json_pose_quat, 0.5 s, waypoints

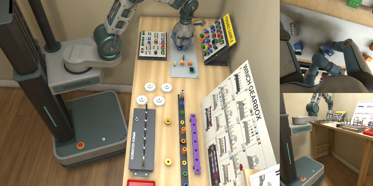R 608 -37 823, 0 0 -100, -79 -62 0, 86, tips 0 -128 134, 20 0 158, 0 -23 105, -20 0 158. Base. Camera 114 -912 1725, 17 57 -81, 96 -29 -1
{"arm": {"position": [0.608, -0.037, 0.823], "rotation": [0.001, 0.899, -0.438, 0.000], "gripper": 0.086, "thumb": [0.000, -0.128, 0.134], "index": [0.020, 0.000, 0.158], "middle": [0.000, -0.023, 0.105], "ring": [-0.020, 0.000, 0.158]}, "base": [0.000, 0.000, 0.000]}

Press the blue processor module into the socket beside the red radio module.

{"arm": {"position": [0.608, -0.037, 0.830], "gripper": 0.088, "thumb": [0.000, -0.131, 0.131], "index": [0.017, 0.000, 0.158], "ring": [-0.017, 0.000, 0.158]}}
